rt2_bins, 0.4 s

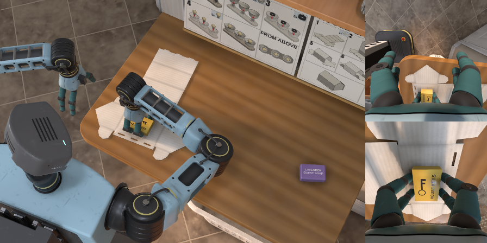R 423 -28 21, 0 0 -100, -100 3 0, 47, tips 19 -30 131, 19 33 131, -19 32 131, -19 -31 131. L 425 184 76, -1 2 -100, 100 -3 -1, 112, tips 19 66 131, 19 -66 131, -19 -66 131, -19 66 131. Camera -253 -534 1582, 41 22 -88, 38 -92 -5

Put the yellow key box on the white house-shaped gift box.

0 128 123 159 128 128 129 94 128 118 128 128 136 128 128 136 128 128 118 128 128 128 128 128 128 128 0 128 128 128 128 128 128 128 128 128 128 128 128
